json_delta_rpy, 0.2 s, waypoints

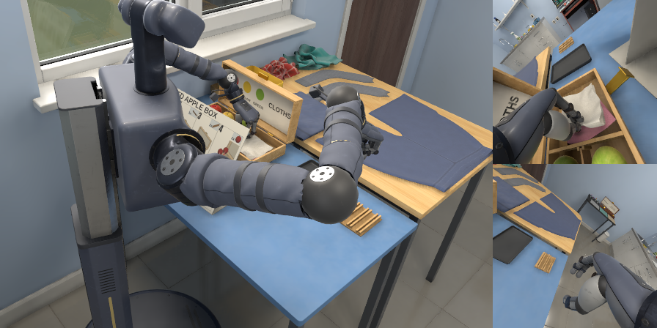R 508 -196 370, 0 0 -100, 97 24 0, 44, tips 15 18 125, 24 76 125, 6 76 125, -10 40 66, -21 39 60. L 477 398 57, 0 0 -100, -53 85 0, 0, tips 10 -36 124, 23 -45 124, 7 -51 126, -10 -43 56, -22 -42 51. Base. Camera -154 -977 1061, 34 72 -60, 92 -38 7

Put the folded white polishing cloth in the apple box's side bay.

{"right": {"position": {"x": -0.1, "y": -0.2, "z": 0.0}, "thumb": {"thumb_x": 0.1, "thumb_y": -0.4, "thumb_z": 0.2}, "index": {"index_x": 0.0, "index_y": 0.5, "index_z": -0.8}, "middle": {"middle_x": -0.1, "middle_y": 0.0, "middle_z": -0.1}, "ring": {"ring_x": 0.0, "ring_y": 0.0, "ring_z": 0.1}, "little": {"little_x": 0.0, "little_y": 0.4, "little_z": -0.7}}, "left": {"position": {"x": -1.0, "y": 1.7, "z": -9.2}, "rotation": {"roll": 0.0, "pitch": 0.0, "yaw": -0.5}, "thumb": {"thumb_x": 10.2, "thumb_y": -41.4, "thumb_z": -21.8}, "index": {"index_x": -6.2, "index_y": 14.9, "index_z": -8.6}, "middle": {"middle_x": -3.2, "middle_y": 20.0, "middle_z": -12.5}, "ring": {"ring_x": -0.2, "ring_y": -0.3, "ring_z": -0.3}, "little": {"little_x": 0.4, "little_y": 0.0, "little_z": 0.0}}}
